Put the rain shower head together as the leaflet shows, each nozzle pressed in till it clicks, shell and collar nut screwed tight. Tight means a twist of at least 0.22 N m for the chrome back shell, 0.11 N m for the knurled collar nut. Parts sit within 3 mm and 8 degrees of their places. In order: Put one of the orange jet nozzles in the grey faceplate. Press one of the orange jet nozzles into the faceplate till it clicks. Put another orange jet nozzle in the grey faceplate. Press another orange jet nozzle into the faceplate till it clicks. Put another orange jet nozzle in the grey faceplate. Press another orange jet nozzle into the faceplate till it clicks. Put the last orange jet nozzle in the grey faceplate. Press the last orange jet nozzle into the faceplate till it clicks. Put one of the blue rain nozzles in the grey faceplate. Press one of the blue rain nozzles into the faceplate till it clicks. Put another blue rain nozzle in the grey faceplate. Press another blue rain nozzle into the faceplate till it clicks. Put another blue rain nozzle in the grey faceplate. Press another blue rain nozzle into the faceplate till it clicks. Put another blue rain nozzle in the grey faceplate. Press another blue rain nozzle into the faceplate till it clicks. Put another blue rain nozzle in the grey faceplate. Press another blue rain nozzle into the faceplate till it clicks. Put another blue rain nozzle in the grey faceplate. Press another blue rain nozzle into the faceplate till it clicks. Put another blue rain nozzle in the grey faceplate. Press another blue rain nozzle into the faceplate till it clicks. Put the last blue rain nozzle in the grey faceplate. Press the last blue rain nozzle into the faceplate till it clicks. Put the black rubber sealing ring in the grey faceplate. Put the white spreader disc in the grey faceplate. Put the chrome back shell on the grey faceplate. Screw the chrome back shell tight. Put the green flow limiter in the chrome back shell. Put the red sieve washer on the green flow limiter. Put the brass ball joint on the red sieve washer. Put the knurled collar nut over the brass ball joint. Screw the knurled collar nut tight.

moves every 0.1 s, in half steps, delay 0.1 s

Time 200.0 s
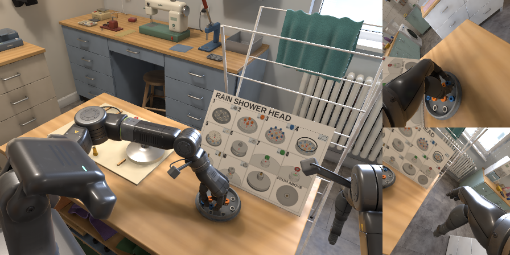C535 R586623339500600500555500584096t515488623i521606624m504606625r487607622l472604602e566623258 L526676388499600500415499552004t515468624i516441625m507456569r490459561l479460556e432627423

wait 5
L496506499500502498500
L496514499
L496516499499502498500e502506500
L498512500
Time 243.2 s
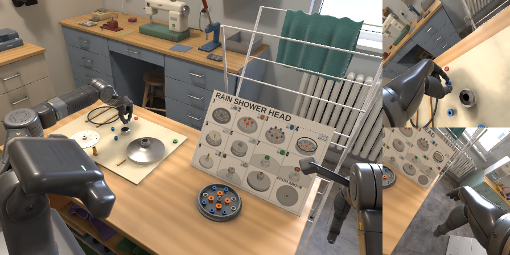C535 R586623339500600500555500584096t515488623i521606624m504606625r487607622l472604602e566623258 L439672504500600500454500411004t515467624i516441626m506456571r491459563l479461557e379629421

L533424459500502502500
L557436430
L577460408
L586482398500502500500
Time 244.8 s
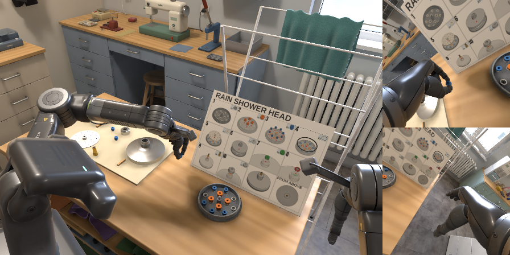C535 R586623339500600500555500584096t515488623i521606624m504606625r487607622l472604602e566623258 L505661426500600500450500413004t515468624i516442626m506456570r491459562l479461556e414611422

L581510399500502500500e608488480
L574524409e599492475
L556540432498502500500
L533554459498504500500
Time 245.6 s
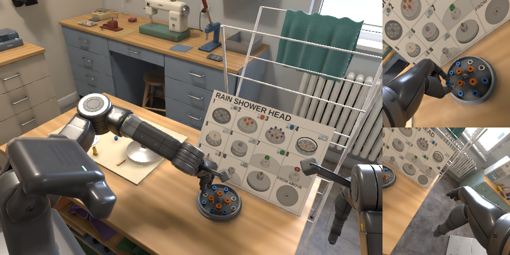C535 R586623339500600500555500584096t515488623i521606624m504606625r487607622l472604602e566623258 L522675405500600499448499414004t515468624i516442626m506456570r491459562l479461556e438614418

hold
hold
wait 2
L496498501
L495498503
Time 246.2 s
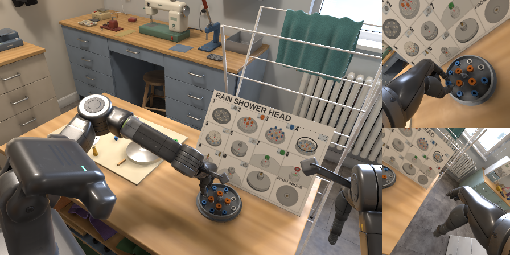C535 R586623339500600500555500584096t515488623i521606624m504606625r487607622l472604602e566623258 L522676405500600500448500414004t515468624i516442626m506456570r491459562l479461556e438614418

L495498503
hold
hold
hold
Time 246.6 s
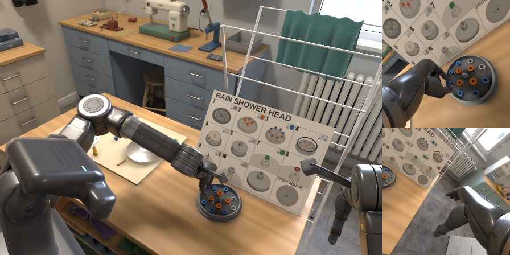C535 R586623339500600500555500584096t515488623i521606624m504606625r487607622l472604602e566623258 L522676406500600500448500414004t515468624i516442626m506456570r491459562l479461556e438614418

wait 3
L498506501
L499514504
L499516504
L498512501
L498510501
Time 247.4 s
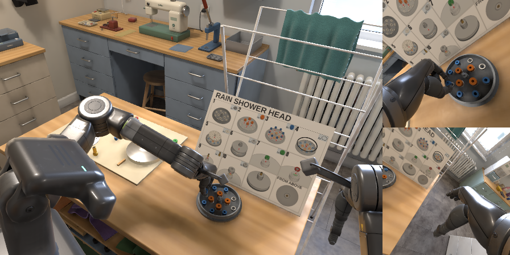C535 R586623339500600500555500584096t515488623i521606624m504606625r487607622l472604602e566623258 L522679406500600499448500414004t515468624i516442626m506456570r491459562l479461556e438616419

L498508501e505496497
L498504500e505496497
hold
hold
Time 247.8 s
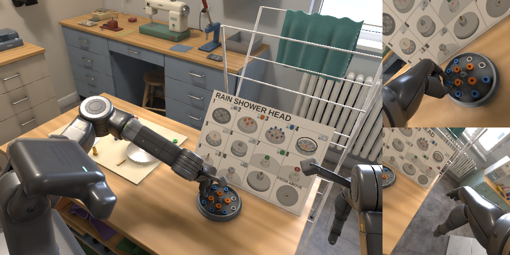C535 R586623339500600500555500584096t515488623i521606624m504606625r487607622l472604602e566623258 L522680406500600500448500414004t515468625i516442626m506456570r491459562l479461556e438616418

hold
Lt501497499i500503499m500500499r500500499
Lt500499500i500501500m500500499
Lt500501500i500499500m500500501r500500501
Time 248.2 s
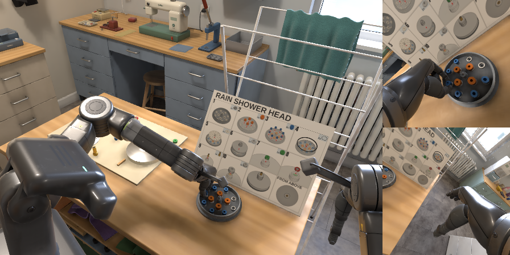C535 R586623339500600500555500584096t515488623i521606624m504606625r487607622l472604602e566623258 L522680406500600500448500414004t515468624i516441626m506456570r491460562l479461556e438616418

Lt500501500i500499500m500500501r500500501
Lt500502500i500498500
Lt500503500i500497500
Lt500505500i499494500l500500501
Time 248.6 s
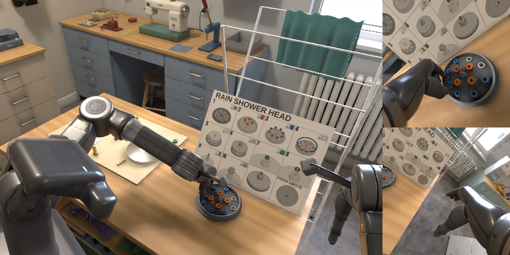C535 R586623339500600500555500584096t515488623i521606624m504606625r487607622l472604602e566623258 L522680406500600500448500414007t515470625i516440626m506456570r491460563l479461556e438616418

Lt500502500i499495499m500500502r500500502l500500502
Li499497499
Lt500499500m500500502r499500502l500500502
Lt500499500m500500502r499500502l500500502
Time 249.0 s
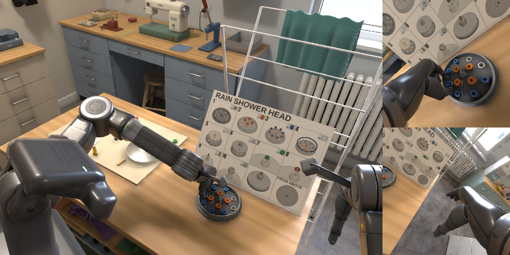C535 R586623339500600500555500584096t515488623i521606624m504606625r487607622l472604602e566623258 L522680406500600500448500414012t515472625i515435625m506456573r490460565l479461558e438616418

L496492501
L496484501r500500501
L491478496
L486480490502500500500i500501500
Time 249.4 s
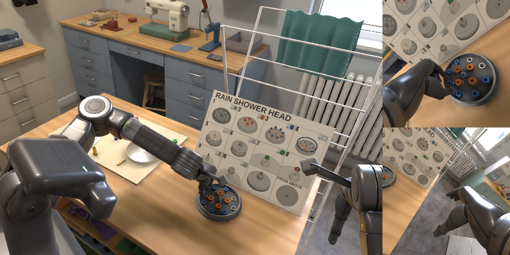C535 R586623339500600500555500584096t515488623i521606624m504606625r487607622l472604602e566623258 L521678405500600500448500414011t515472625i515435625m506456574r490460566l479461559e438615418

L487486493
hold
hold
L498498500
hold
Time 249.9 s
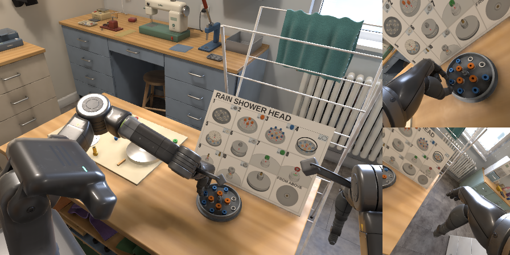C535 R586623339500600500555500584096t515488623i521606624m504606625r487607622l472604602e566623258 L520677405500600500448500414011t515472625i515435625m506456574r490460566l479461559e437614418

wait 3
L498498500
hold
hold
Lt500496500i500502500
Lt500494500i500505500
Lt500494500
Lt500494500i500505500
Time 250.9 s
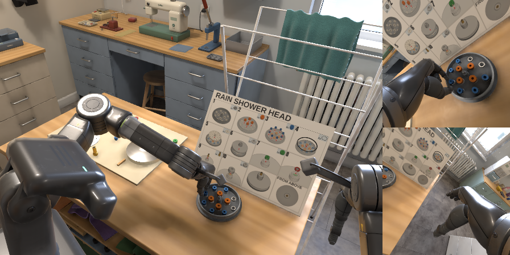C535 R586623339500600500555500584096t515488623i521606624m504606625r487607622l472604602e566623258 L520677405500600500448500414004t515467625i515439625m506456574r490460566l479461559e437614418

Lt500495500i501505500
Lt500495500i501505500
Lt500495500i501505500
Lt500495500i500505500
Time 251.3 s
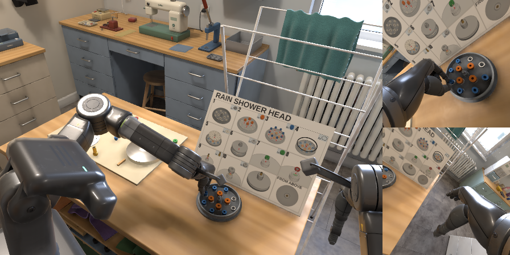C535 R586623339500600500555500584096t515488623i521606624m504606625r487607622l472604602e566623258 L520677405500600500448500414000t515461625i516444626m506456574r490460566l479461559e437614418

Lt500498500
L498502500t501493498i501506498m500500499r500500499l500500499
L497506497t501488496i502511496m500500497r500500497l500500497
L496510499t501489497i502509497l501500497
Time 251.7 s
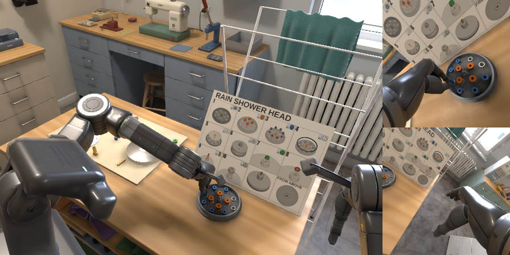C535 R586623339500600500555500584096t515488623i521606624m504606625r487607622l472604602e566623258 L520677405500600500448500414000t515459625i517447626m506456573r490460566l479461559e437614418

L496512501t500494498i500505498m500500497r500500497
L495516503i500504498m500500497r500500497l501499498
L493522502t500495498i500503499m500500497l500499498
Lr500499498
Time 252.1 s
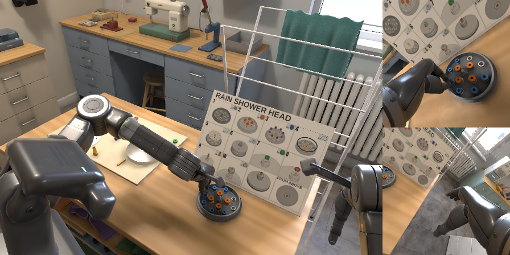C535 R586623339500600500555500584096t515488623i521606624m504606625r487607622l472604602e566623258 L521678405501600501448501414000t515459625i517449625m506456569r490460562l479460556e437615419

L492520500
Li501501499
hold
L494518499t501495498
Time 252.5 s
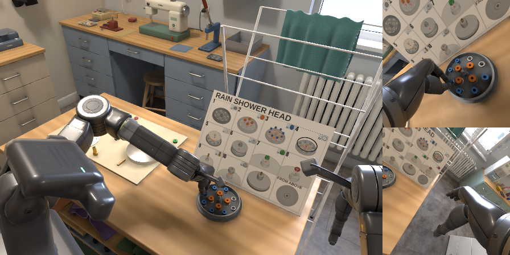C535 R586623339500600500555500584096t515488623i521606624m504606625r487607622l472604602e566623258 L520678405501600501448502414000t515460625i517449625m506456568r490459560l479460555e437615419

L495510497t500500499i499496501m500500502r500500501l500500501
L497498495t500510500i498488502m500500504r500501503l500500502
L497480497t500516499i498483501m500500506r500502504
L496460501t500514500i498483501l500500502e495476495
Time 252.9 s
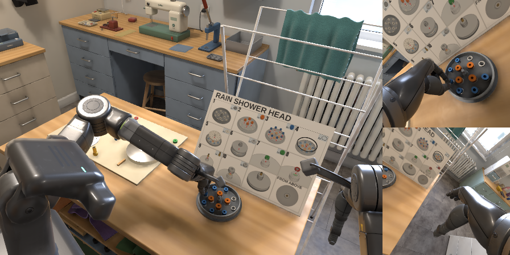C535 R587623339500600500555500584096t515488623i521606624m504606625r487607622l472604602e566623258 L520678405500600500448500414000t515464624i516444625m506456571r490460562l478460556e437615419

L485436509500498500500r500500502l500500502e480468499
L472428522i499497500e463466501
L445438548r500499501
L420458573500498500500t500499500l500501501
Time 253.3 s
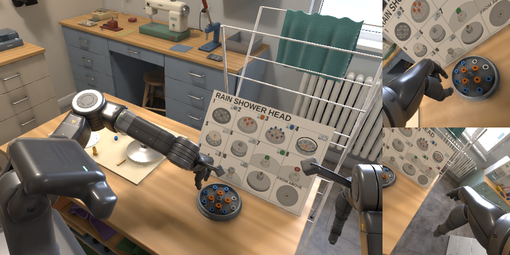C535 R586623339500600500555500584096t515488623i521606624m504606625r487607622l472604602e566623258 L517666408500600501449501414017t515475624i515431626m506456574r490460565l478460558e429609419

L406480586t500499500r500500501
L404492587e385520516
L402498587500498500500l501500501e386526509
L402498587e388528501
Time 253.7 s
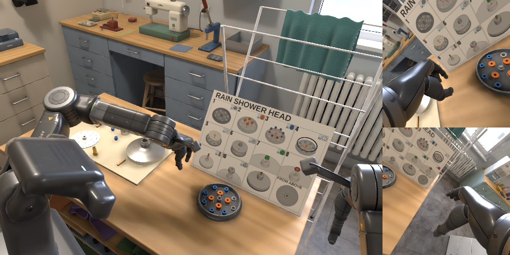C535 R586623339500600500555500584096t515488623i521606624m504606625r487607622l472604602e566623258 L498662426500600500450500414016t515474624i515431626m506456574r490460566l478461559e405613423

L404498587
L404496587500498500500
L402500587
L404500585500498500500
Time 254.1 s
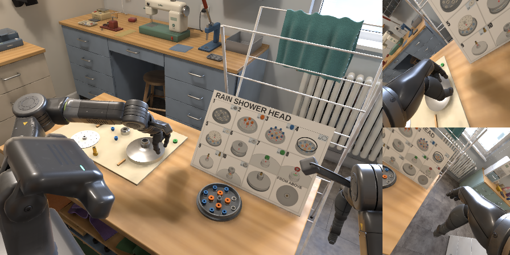C535 R586623339500600500555500584096t515488623i521606624m504606625r487607622l472604602e566623258 L478662444500600500451500413016t515474624i515431626m506456574r490460566l479461560e384621421

L404498587
L402498587t500499500
L404498585500498500500
L404498587
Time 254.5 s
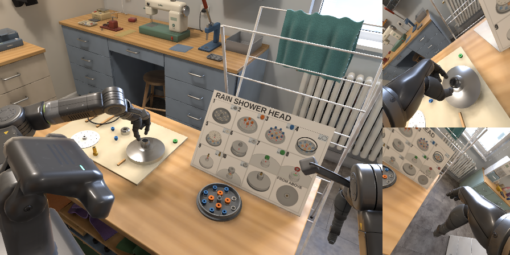C535 R586623339500600500555500584096t515488623i521606624m504606625r487607622l472604602e566623258 L455662465500600499452500412016t515474624i515431626m506456574r490460566l479461560e370627416

L404498587502498500500
L406498586502498500500
L407504582
L415514574502498500500
